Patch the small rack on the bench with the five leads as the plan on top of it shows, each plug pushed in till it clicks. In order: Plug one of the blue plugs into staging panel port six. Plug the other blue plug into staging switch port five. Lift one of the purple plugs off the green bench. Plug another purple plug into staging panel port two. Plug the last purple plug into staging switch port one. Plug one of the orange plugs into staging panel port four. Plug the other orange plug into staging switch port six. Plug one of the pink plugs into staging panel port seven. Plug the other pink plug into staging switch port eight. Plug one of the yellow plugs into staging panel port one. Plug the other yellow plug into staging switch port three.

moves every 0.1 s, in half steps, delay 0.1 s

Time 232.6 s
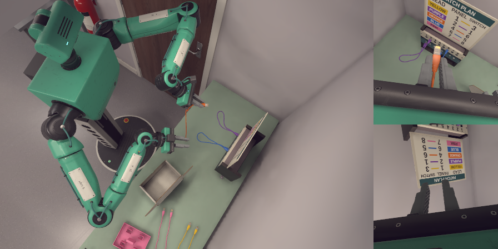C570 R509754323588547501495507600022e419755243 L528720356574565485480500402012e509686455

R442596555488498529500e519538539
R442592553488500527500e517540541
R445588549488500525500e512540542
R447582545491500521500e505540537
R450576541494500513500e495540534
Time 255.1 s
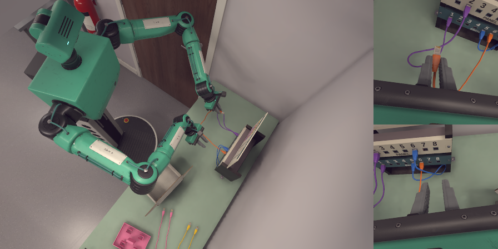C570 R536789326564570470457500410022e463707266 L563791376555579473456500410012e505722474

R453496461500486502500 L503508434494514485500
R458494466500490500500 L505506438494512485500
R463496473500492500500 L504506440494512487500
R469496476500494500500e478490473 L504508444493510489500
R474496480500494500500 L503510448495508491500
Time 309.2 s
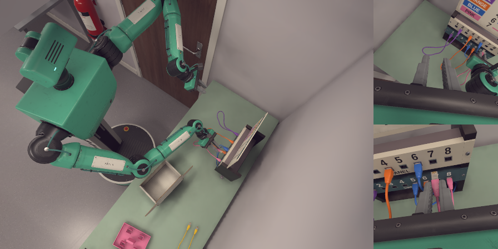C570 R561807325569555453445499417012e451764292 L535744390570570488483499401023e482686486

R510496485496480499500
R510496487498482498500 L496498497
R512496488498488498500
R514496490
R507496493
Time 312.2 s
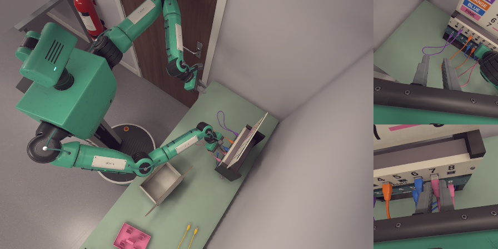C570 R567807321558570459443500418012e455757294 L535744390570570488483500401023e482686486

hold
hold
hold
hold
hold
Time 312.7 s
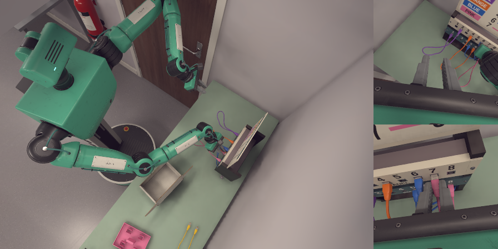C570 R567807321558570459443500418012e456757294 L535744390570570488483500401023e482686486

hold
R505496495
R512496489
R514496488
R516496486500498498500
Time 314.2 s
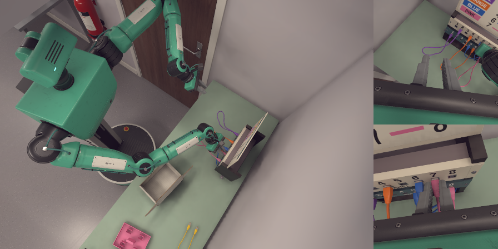C570 R568806320559570460444500417012e456756294 L535744390570570488483499401023e482686486

hold
hold
R496500497500500500511
hold
R498498500
hold
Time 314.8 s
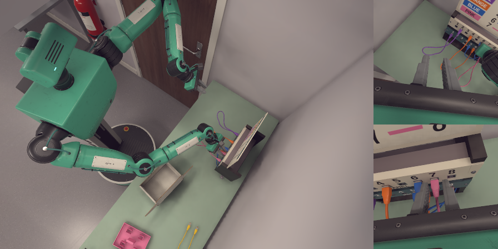C570 R568807319559570460444500417023e456757294 L535745390570570488483500401023e482686486

R494492503
R483478510
R470462514
R461448521
R458440524
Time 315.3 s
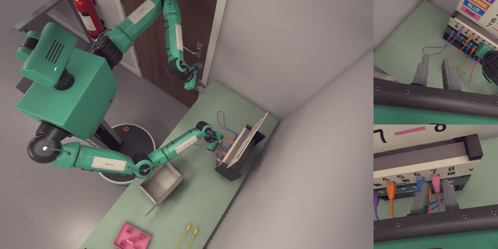C570 R563799323559570460444500417023e455758290 L535744390570570488483500401023e482686486

R463438521
R469440518
R480444511
R487448504500500500513
R492454501
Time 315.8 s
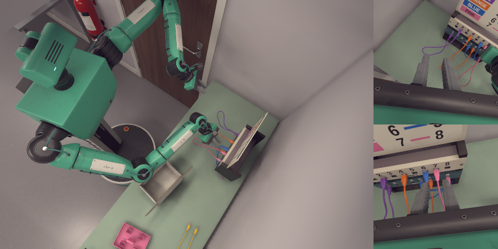C570 R557785327559570460444500417023e455756286 L535744390570570488483499401023e482686486

R494462499
R496478499
hold
hold
hold
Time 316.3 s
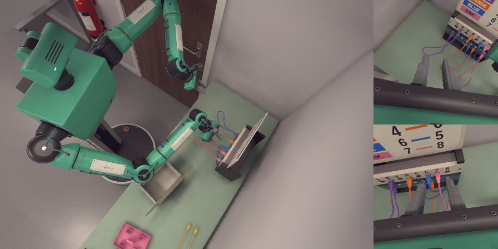C570 R556779328559570460444500417036e456754286 L535744390570570488483500401023e482686486

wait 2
Le502510502
Le504530503
Le503544506
Le501544508
Le501544506
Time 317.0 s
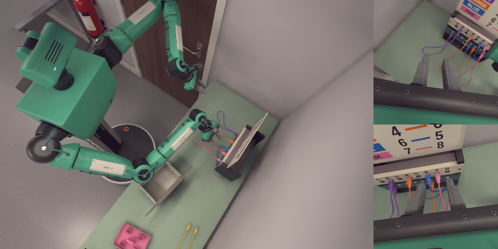C570 R556779328559570460444500417036e456754286 L535745390570570488483500401023e482694488

Le501540504
Le502540500
Le502542502
Re501496504 Le502540500
Le500538498
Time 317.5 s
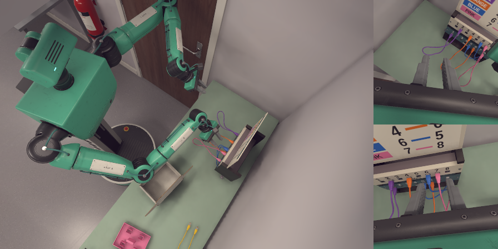C570 R556779328559570460444500417036e456754286 L535744390570570488483500401023e482705488

L496498497e500542498
Le501544496
Le501540494
Le501540492
L498496498e499546494
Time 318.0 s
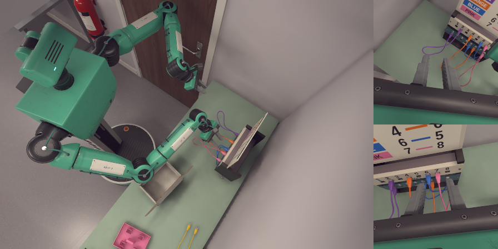C570 R556779328559570460444500417036e456754286 L535745390570571488484499401023e482716488

Le499548492
L496498497e499548490
L496498497502502498500e498552488
Le496556485
L496498497e497558481
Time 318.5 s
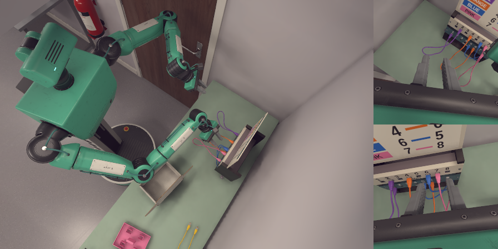C570 R556779328559570460444500417036e456754286 L535744390570570488483500402023e481730485

Le497562477
Le496566473
L496496497e494570467
Le493572463
Le492572456
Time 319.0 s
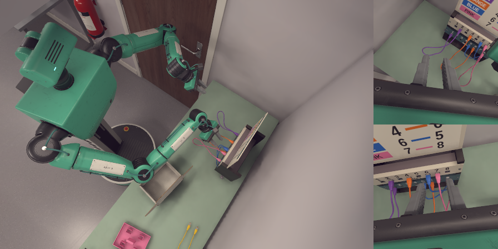C570 R556779328559570460444500417036e456754286 L535744390570571488483500402023e479748477

L498498498e491576450
Le490574444
Le488572440
Le490548456
hold
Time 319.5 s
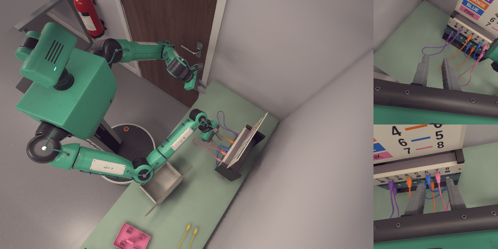C570 R556779328559570460444500417036e456754286 L535745390570571488483500401023e476766464

L496496497
hold
hold
hold
B498495505
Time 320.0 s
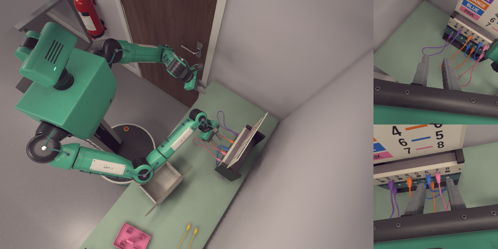C570 R556779328559570460444500417036e456754286 L535744390570571488483500401023e476766463

B494486516
B488474530
B484464541
B480455551
B478448559
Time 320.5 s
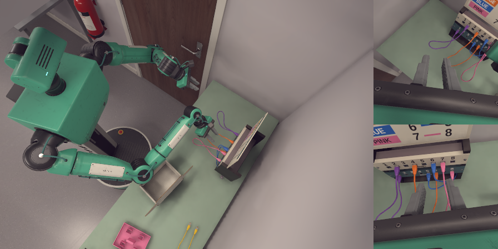C570 R546779340564570469457500410036e454754284 L516744398571570498498500400023e452766462

B477444564
B476443565
B476443565
B478447561
B481454553
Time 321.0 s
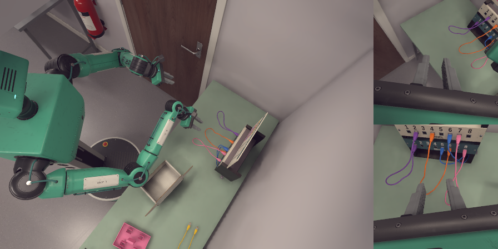C570 R527779354569570484478500403036e449754280 L485744405570570514520500402023e404766452

B484462545
B488473532
B492484519
B496493509
B493495510
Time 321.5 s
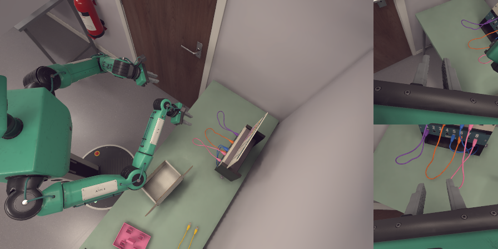C570 R517779361571570492489500401036e448754278 L470744406567571522531500405023e384766444

B484489521
B474480534
B465472545
B458466555
B455463560
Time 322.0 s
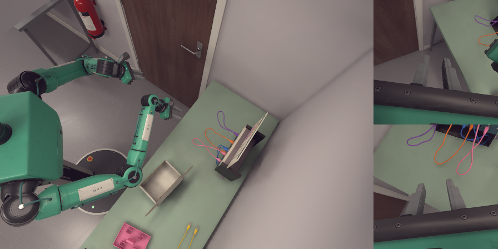C570 R490779372571570504505500400036e438754278 L436744409563570533546500411023e351766435

B453460565
B453461564
B455463562
B459466556
B464471548
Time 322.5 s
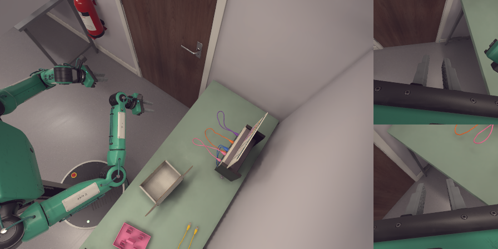C570 R455779381569570519526500403036e421754278 L394744405555570545563500423023e300766408

B472478537
B482486525
B492493512
hold
hold
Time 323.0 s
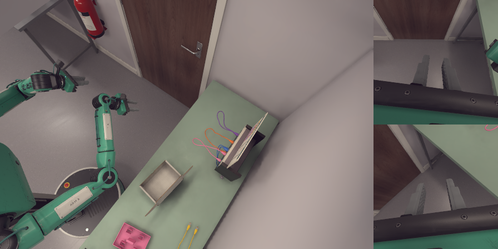C570 R441779382567570524534500406036e416754277 L379745401551571549570500428023e284766397

hold
hold
hold
hold
hold
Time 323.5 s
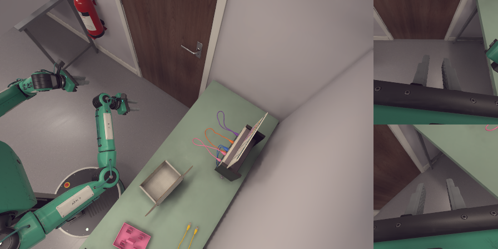C570 R441779381567570524534500406036e416754276 L378744401551570549570500428023e285766397

hold
hold
hold
R501496494
R509496493505504497500
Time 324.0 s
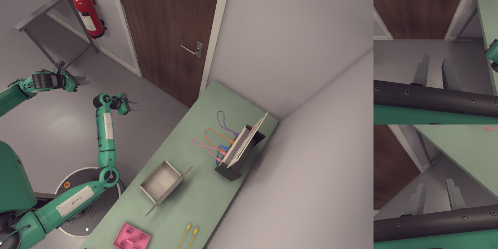C570 R442779382567570524533501406036e416754276 L379744401551570549570500428023e285766397

R519496493509508493500
R528494490515510492500
R538490485520512489500
R547488480526514485500
R554484475531516482500
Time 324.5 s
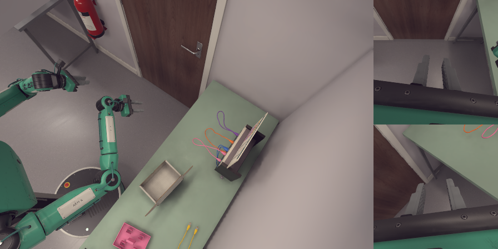C570 R451778379576559527524513404036e419756271 L379744401551571549570500428023e285766397

R558480472535518479500
R563474470542516476500
R561470466546514474500
R558466460550510473500
R552458457554504471500
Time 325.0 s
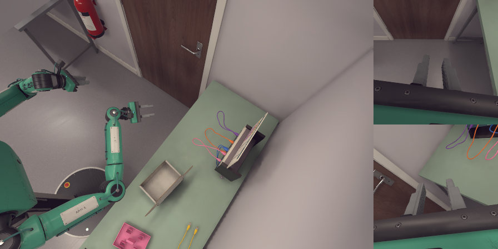C570 R467771371590528534518546413036e424762259 L379744401551571549570500428023e285766397

R544448458557496470500
R532432462557482468500e522520430
R512414469553466467500e523518422
R491398477547454466500e523510418
R471392480537444465500e523502418
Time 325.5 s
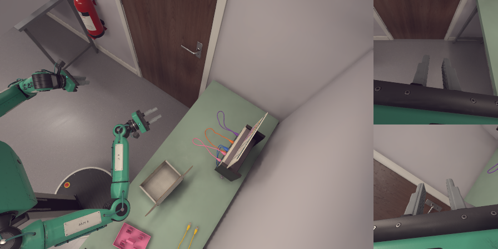C570 R473751362580480556551571452036e430767238 L379744401551571549570500428023e284766397

R451398477525440465500e523498418
R438414469511442467500e521496418
R426432464500442468500e518492418
R419454458490444468500e514488417
R420478453480450469500e511486419
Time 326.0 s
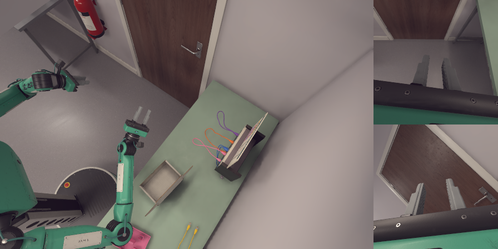C570 R455731354530459586584554496036e435765214 L379744401551571549570500428023e284766397

R427500447470458472500e511482421
R435518443461466472500e509478422
R448534440455474474500e506474424
R464544438453484477500e508470430
R477546432452494479500e507464432
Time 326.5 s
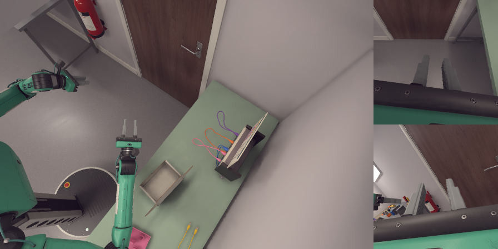C570 R441740337497496600595532504036e436761193 L379744401551571549570500428023e284766397

R494548430452502481500e505466436
R510546429454508482500e502466444
R522542428458514484500e499468447
R528534429464520485500e496472453
R532526432468522485500
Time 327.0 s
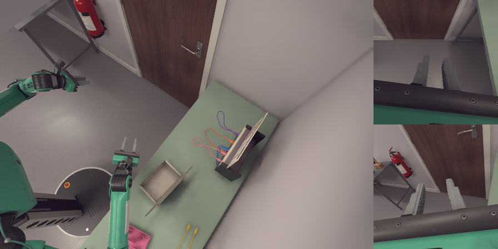C570 R445751319510532594597517484036e435752176 L379744401551571549570500428023e284766397

R531518438473522488500
R530510444477520489500
R527506449481518491500
R522502461487516492500
R514500470491512493500e500488488
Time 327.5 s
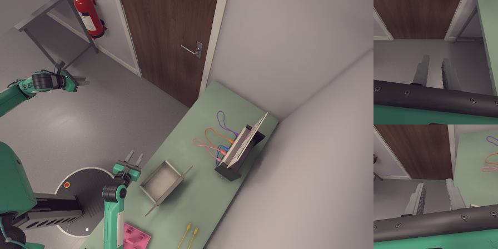C570 R453754303532549581593502463036e433748168 L379744401551571549570500428023e284766397

R509498481495508495500e503488492
R503498490e502496498
hold
hold
hold
hold
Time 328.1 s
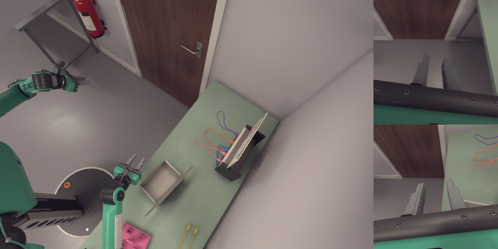C570 R454754301534550580592500461036e433746166 L379744401551570549570500428023e285766397

hold
R496498501
hold
R496498499
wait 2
R511498481
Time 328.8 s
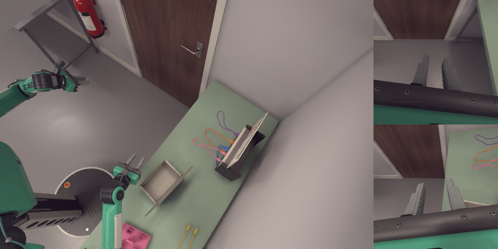C570 R454754302534550580592500461036e433747167 L379744401551571549570500428023e285766397

R526496461498502502500
R536496442
R544494429
R554494419498500502500
R561494410496500501500
